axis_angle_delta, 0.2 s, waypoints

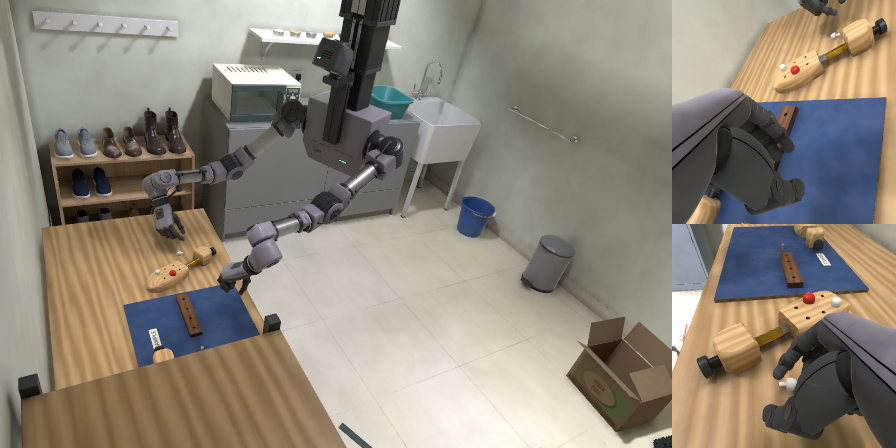R 529 -348 70, -40 36 -84, 79 59 -13, 16, tips 15 23 124, 22 65 125, 5 44 74, -11 40 66, -27 37 59. L 679 60 142, 0 1 -100, -26 97 1, 29, tips 15 -25 124, 22 -69 125, 5 -69 125, -11 -40 66, -27 -38 60. Base. Camera 1582 801 1200, -76 -36 -54, -52 83 18

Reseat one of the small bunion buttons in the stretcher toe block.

right position: 0.0 -0.1 0.0; gripper: 1.6; thumb: 0.0 0.1 0.0; index: 0.0 0.3 0.0; middle: 0.0 -0.1 0.0; ring: 0.0 0.0 0.1; little: 0.0 0.1 0.0
left position: 0.0 0.0 0.0; gripper: 2.9; thumb: 0.0 0.1 0.0; index: 0.0 0.0 0.0; middle: 0.0 0.0 0.0; ring: 0.0 0.0 0.0; little: 0.0 0.0 0.0
base: 0.4 -4.3 4.9
